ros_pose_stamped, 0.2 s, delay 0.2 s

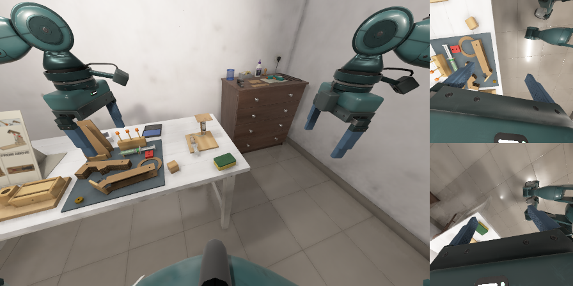R 409 -270 303, -2 0 -100, -100 0 2, 109. L 410 272 307, 0 -1 -100, -100 1 0, 110. Base. Head 0 38. Camera 116 0 514, 79 0 -62, 0 -100 0
right_pose: {position: {x: 0.4085, y: -0.2700, z: 0.3029}, orientation: {x: 0.708, y: -0.707, z: -0.005, w: 0.006}}
right_gripper: {position: 0.1085}
left_pose: {position: {x: 0.4098, y: 0.2721, z: 0.3074}, orientation: {x: 0.705, y: -0.709, z: 0.001, w: 0.004}}
left_gripper: {position: 0.1100}
base: {forward: 0.0000, left: 0.0000, turn_left: 0.000}
head: {pan: 0.001, tilt: 0.664}

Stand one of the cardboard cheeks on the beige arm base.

right_pose: {position: {x: 0.4172, y: -0.2229, z: 0.2947}, orientation: {x: 0.708, y: -0.706, z: -0.005, w: 0.006}}
right_gripper: {position: 0.0959}
left_pose: {position: {x: 0.4098, y: 0.2722, z: 0.3073}, orientation: {x: 0.705, y: -0.709, z: 0.001, w: 0.004}}
